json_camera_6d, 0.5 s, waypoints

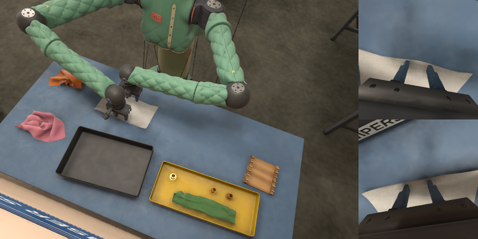R -304 -16 1179, -10 45 89, -94 -34 7, 46. L -258 -120 1234, -10 44 89, 94 34 -7, 46. Base. Camera 1089, 9 -44 -89
{"right": {"position": [-0.304, -0.016, 1.179], "rotation": [-0.337, 0.826, -0.452, -0.936, -0.345, 0.069], "gripper": 0.046}, "left": {"position": [-0.258, -0.120, 1.234], "rotation": [0.336, -0.828, 0.448, 0.936, 0.345, -0.065], "gripper": 0.046}, "base": [0.000, 0.000, 0.000]}

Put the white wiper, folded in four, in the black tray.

{"right": {"position": [-0.304, -0.014, 1.182], "rotation": [-0.338, 0.830, -0.443, -0.937, -0.343, 0.073], "gripper": 0.046}, "left": {"position": [-0.259, -0.118, 1.238], "rotation": [0.336, -0.826, 0.452, 0.937, 0.340, -0.075], "gripper": 0.046}, "base": [0.000, 0.000, 0.000]}
